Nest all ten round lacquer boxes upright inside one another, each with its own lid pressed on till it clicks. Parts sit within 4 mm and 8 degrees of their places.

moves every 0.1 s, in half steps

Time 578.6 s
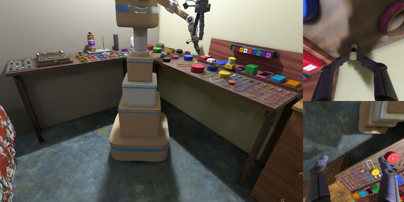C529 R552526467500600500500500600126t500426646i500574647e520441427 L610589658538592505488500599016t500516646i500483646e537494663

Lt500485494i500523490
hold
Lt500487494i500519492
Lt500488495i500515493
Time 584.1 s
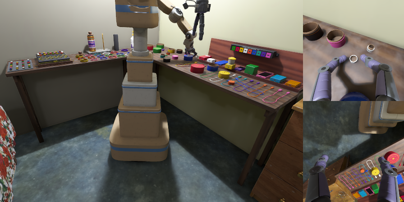C529 R552526467500600500500500600126t500426646i500574647e521441427 L594597656533562571591500458034t500526646i500475647e542510621

L497508501e492514498
hold
hold
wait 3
L496498502t500496500i500505500
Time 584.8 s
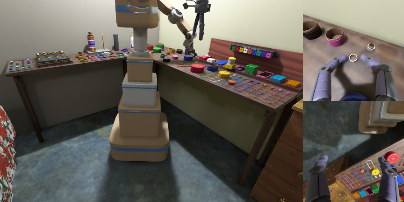C529 R552526467500600500500500600126t500426646i500574647e521441427 L594599656533562571591500458034t500525646i500475646e541511621

hold
Lt500496500
Lt500496500i500505500
Lt500496500i500505500
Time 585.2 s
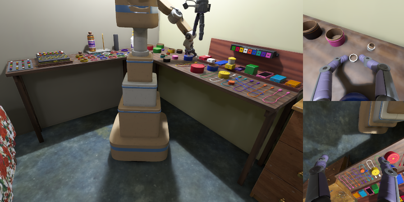C529 R552526467500600500500500600126t500426646i500574647e521441427 L594599656533562571591500458026t500522646i500479647e542511621

Lt500496500i500505500
L496498502500500500500t500495500i500505500
Lt500495500i500505500
Lt500495500i500505500
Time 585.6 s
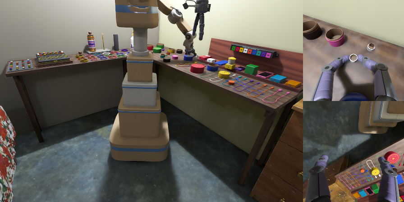C529 R552526467500600500500500600126t500426646i500574647e521441427 L594599656534561572591500458018t500517646i500483647e541511621

Lt500498499i500504498
Li500504498
hold
L496494502i500503499
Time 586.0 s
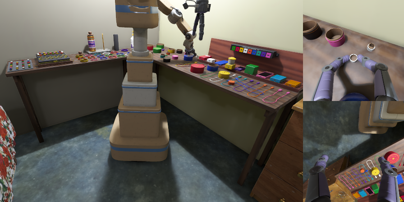C529 R552526467500600500500500600126t500426646i500574647e521441427 L594599656534561571591500458017t500517646i500484646e541511621

L496482502
L493468503496498500500
L491454504485492498500
L482446506477486495500
